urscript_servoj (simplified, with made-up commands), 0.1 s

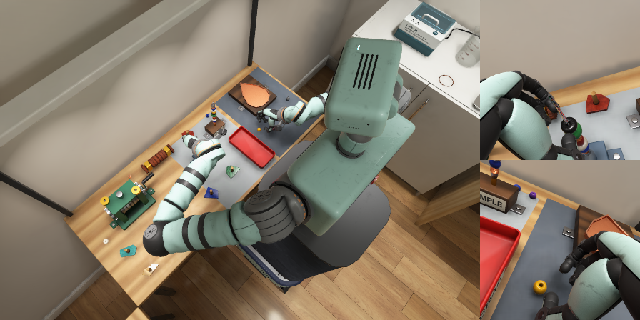R joints 18 48 -60 127 21 -81 122, 344 -122 847, 8 36 -93, 97 -22 0, 17, tips 14 19 90, 14 60 91, 6 37 62. L joints 42 56 -61 128 46 -91 136, 429 145 942, 14 -35 -93, -93 -36 -1, 18, tips 14 -18 90, 14 -60 91, 6 -36 62. Torso joints 323. Base. Camera -21 432 1970, 26 -31 -91, -71 -70 3
right: servoj([0.3227, 0.8303, -1.0439, 2.2133, 0.3707, -1.4114, 2.1254])
right: rq_move(202)
right: set_thumb([0.014, 0.019, 0.090])
right: set_index([0.014, 0.060, 0.091])
right: set_middle([0.006, 0.037, 0.062])
left: servoj([0.7329, 0.9751, -1.0637, 2.2314, 0.7969, -1.5918, 2.3752])
left: rq_move(198)
left: set_thumb([0.014, -0.018, 0.090])
left: set_index([0.014, -0.060, 0.091])
left: set_middle([0.006, -0.036, 0.062])
set_torso([0.323])
set_base([0.000, 0.000, 0.0000])

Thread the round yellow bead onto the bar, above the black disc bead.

right: servoj([0.3194, 0.7904, -1.0635, 2.1562, 0.3231, -1.3945, 2.1295])
right: set_thumb([0.013, 0.019, 0.090])
right: set_middle([0.006, 0.037, 0.061])
left: servoj([0.7078, 1.0966, -1.0455, 2.3036, 0.8084, -1.5507, 2.3907])
left: rq_move(197)
left: set_thumb([0.014, -0.017, 0.090])
